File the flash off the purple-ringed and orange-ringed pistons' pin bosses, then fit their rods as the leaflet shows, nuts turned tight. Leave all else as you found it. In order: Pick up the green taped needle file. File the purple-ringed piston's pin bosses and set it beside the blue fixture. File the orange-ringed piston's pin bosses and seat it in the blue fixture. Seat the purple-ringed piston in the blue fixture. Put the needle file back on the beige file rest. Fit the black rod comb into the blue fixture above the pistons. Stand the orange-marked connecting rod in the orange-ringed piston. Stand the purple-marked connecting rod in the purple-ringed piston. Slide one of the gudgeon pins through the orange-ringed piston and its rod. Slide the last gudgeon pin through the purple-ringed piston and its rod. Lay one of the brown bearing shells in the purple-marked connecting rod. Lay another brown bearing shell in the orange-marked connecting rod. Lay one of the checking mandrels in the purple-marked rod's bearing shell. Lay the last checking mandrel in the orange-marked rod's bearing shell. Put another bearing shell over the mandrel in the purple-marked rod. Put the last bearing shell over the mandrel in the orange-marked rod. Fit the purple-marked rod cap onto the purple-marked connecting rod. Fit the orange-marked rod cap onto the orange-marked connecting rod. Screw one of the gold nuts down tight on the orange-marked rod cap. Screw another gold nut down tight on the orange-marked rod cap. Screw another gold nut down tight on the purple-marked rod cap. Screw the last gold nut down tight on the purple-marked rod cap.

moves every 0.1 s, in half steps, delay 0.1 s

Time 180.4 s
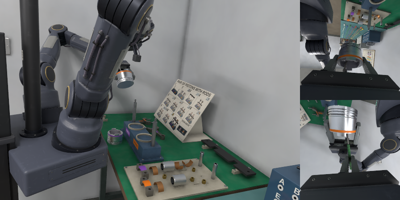C514 R464515490455553572420512441007e486481370 L477537481549531419586500552072e377501556

R500506496
R488480501
R494494499
R503518494
R500504496
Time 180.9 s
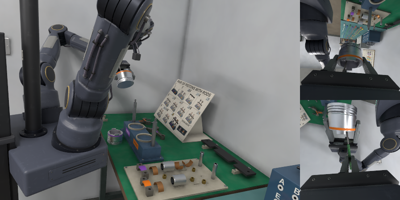C514 R464515490455553571420512441007e486480370 L477537482549531419586500552072e377501556

R488480501
R494494499e506502501
R505520493
R504504500
R498474512496502502500
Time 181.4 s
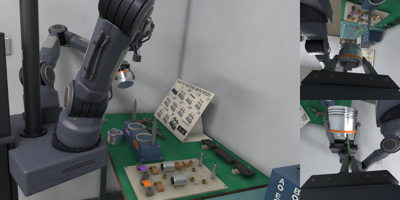C514 R465517490455553572420512441007e487481370 L477537482549531419585500552072e377501556

R505464528493510511500
R519464538492518517500
R517456526494514513500
R507450511
R500468500
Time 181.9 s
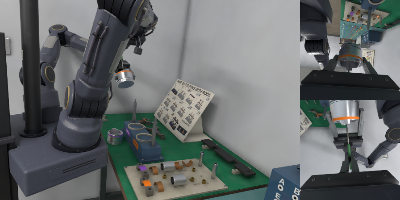C514 R468508496456553572415500448007e484476376 L477537482549531419585500552072e377501556

R498488498
R498498498500500502500
hold
hold
R495480505497504504500 L510520499506502503500
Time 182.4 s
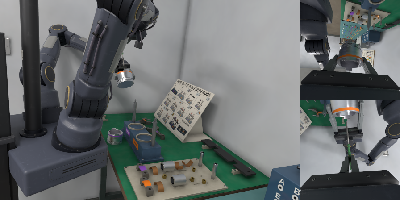C514 R468504497456553572415499448007e484475377 L477537482549531419585500552072e377501556

R493466509492510513500 L524546497515504508500
R504480498485520528500 L538570497524508511500
R514500480479528541500 L546588498532508514500
R518508469474532550500 L550596498536508516500
R518510467472534550500 L550596500536508516500e603488467
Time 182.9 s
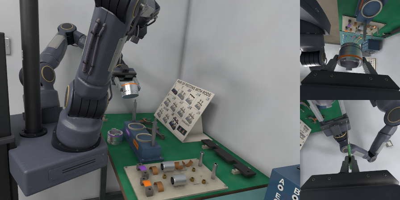C514 R469500496456552573410477462007e482475376 L485552482542548423588499547072e392497554

R518512469472534550500 L551598502534508516500e606498462
R519512471474534550500 L551596502534508516500e605500455
R519512471472534550500 L551596502536508516500e606504444
R519510471472532548500 L547590502534508514500e598512443
R519512471472532548500 L532580502524506511500
